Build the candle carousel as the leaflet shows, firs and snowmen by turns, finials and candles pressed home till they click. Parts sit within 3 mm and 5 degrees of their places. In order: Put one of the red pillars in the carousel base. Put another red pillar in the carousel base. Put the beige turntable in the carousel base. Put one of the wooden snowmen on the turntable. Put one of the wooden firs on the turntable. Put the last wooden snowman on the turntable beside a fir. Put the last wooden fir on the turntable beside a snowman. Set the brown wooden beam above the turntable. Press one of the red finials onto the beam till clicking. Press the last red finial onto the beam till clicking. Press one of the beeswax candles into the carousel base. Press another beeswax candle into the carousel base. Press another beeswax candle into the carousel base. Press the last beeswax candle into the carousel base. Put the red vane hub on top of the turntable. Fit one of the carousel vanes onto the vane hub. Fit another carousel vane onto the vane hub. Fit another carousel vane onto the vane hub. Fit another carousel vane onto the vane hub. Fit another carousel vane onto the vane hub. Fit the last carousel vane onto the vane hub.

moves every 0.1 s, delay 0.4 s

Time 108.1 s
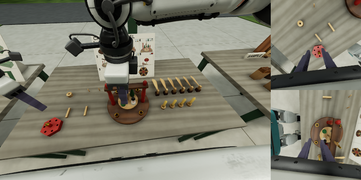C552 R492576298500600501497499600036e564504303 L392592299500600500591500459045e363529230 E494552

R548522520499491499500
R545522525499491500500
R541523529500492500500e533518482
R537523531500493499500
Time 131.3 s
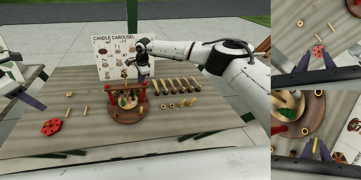C552 R508620357500600500468500595028e566539310 L392593299500600500591500459045e363529230 E494552

R499509500500501500472
R500506500
hold
hold
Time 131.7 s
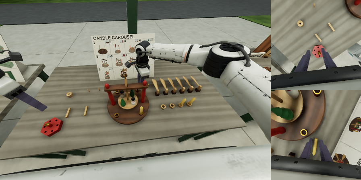C552 R508624357499600500470500595028e565541310 L392593299500600500591500460045e363529230 E494552

R500500500
hold
hold
hold
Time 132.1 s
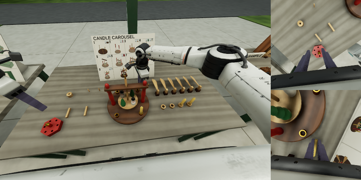C552 R508626357499600500471500596012e565542310 L392593299500600500591500459045e363529230 E494552

hold
R500487500
R500473499
R499460496499502499500
R498452492498505497500
R495448485496511495500e491468499
R493447477494517493500
R491449471491523492500
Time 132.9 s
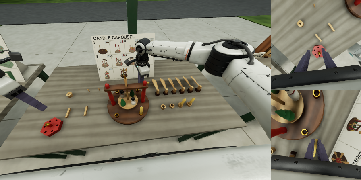C552 R508618356500600500471500596012e566539310 L392593299500600500591500459045e363529230 E494552

R489452468488527491500
R487458470487529492500
R486465473486530493500
R485471477485531494500e474490494
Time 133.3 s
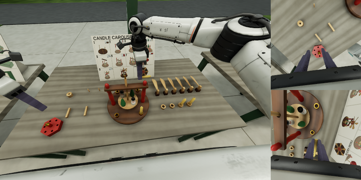C552 R505595348507599493492508599012e563526310 L392593299500600500591500459045e363529230 E494552

R484475482486531496500 L502498501500500500490
R484478487486531498500 L508490504501499499500
R484481491485531499500 L518480508502498499500
R483484496486531500500 L531474513503497498500
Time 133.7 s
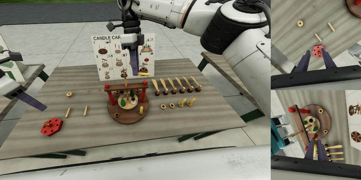C552 R499577336509594468538526589012e551520308 L392593299500600500591500459045e363529230 E494552

R482487500486531502500 L542472518505497497500
R482490505487531504500 L547472521505496497500
R482493510487532505500 L549473521505496496500e513477529
R482496515488532506500 L550474522506496496500e515475527
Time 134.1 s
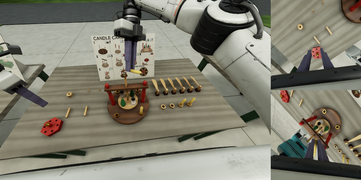C552 R492567330491585447574541553012e544519307 L398587302501600502592500462035e363527232 E494552

R482498519489532507500 L550476522506496496500
R483503523490532507500 L551477522506496495500
R483509528491532508500e541515499 L551478522506496495500
R484517532492532509500e538519498 L551480522506496495500
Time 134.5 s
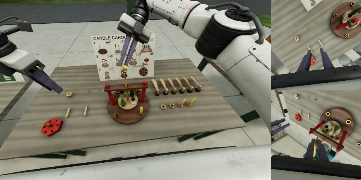C552 R484563333459572443586551504012e550523309 L419574311506599510594498467035e368519244 E494552

R486527534493531509500e535525496 L551482523506496495500
R489536530495525508500e525527495 L548486522505496495500
R492541523497518506500e513529496 L542491519505497496500
R495536513499510503500e507523496 L528501514504498497500
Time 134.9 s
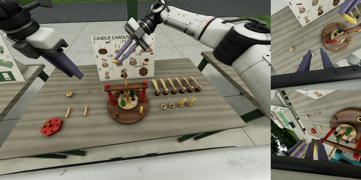C552 R476566344428558462569557456012e567529310 L442564321511597519596495473035e377509257 E494552

R499526505500504501500 L515509510
R500514501 L507516510
L505520512
L505520512
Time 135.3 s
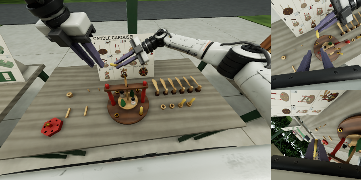C552 R471582356413547485544559432012e577542308 L462559330515595527597491478035e388503269 E494552

L504517511
L502510506
hold
hold
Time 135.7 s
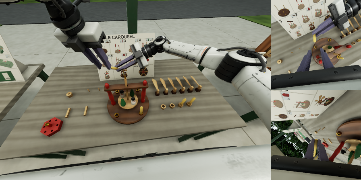C552 R471586356412546486542559431012e577545308 L465566335516595528597490478035e392504273 E494552

L502507508502500499500
L505515517504500498500
L507520522e509506511
L508520524
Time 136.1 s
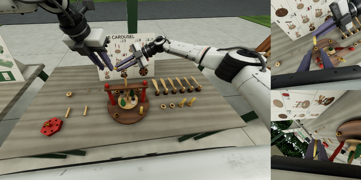C552 R471586356413547486542559432012e577545308 L466569337516595528597490478035e393506276 E494552

L507517520
L504512513501500500464
L502506507
L501502503
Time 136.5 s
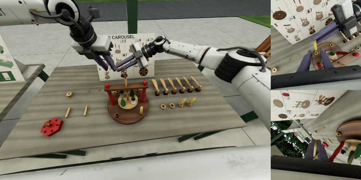C552 R471586356413547486542559432012e577545308 L469577345518593531597489478035e395509278 E494552

hold
hold
hold
hold
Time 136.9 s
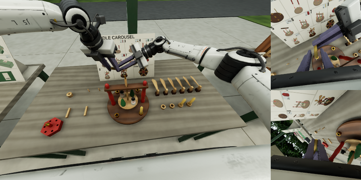C552 R471586356413547486542559432012e577545308 L470581350518593532597489477027e399512282 E494552

hold
R500500500500500500516
hold
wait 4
R506497501
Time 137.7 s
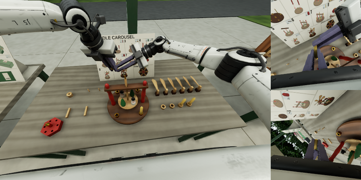C552 R471586356413547486542559431012e577545308 L470581350517593532597490478012e399512283 E494552

R518490503
R525485504
R524485503501500500500
R521487501504498497517
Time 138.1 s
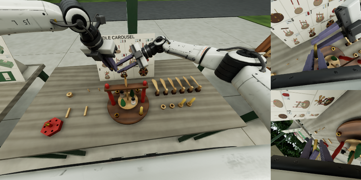C552 R472586356413547486542559431028e577545308 L470581350518593532597489477012e399512282 E494552

R519489497509495493500
R523490494514491490500
R533493491519488486500
R543494488520485482500
